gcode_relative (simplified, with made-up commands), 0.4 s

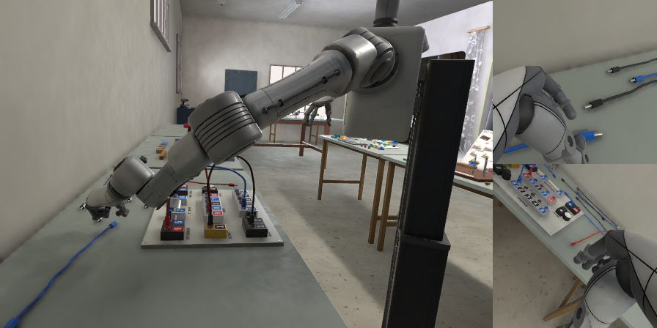R 308 -539 302, 0 0 -100, 71 71 0, 104, tips 9 -10 133, 25 112 135, 7 113 135, -11 113 131. L 719 364 48, 23 -54 -81, -92 -40 1, 12, tips 16 -31 122, 18 -71 124, 7 -47 80, -11 -43 71. Base. Camera 17 1041 400, 38 -90 -20, -92 -40 5

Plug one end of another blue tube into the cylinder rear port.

T2 G91 G1 X1.3 Y1.9 Z-19.7 A-1.5 B-0.3 C2.7 S12.3
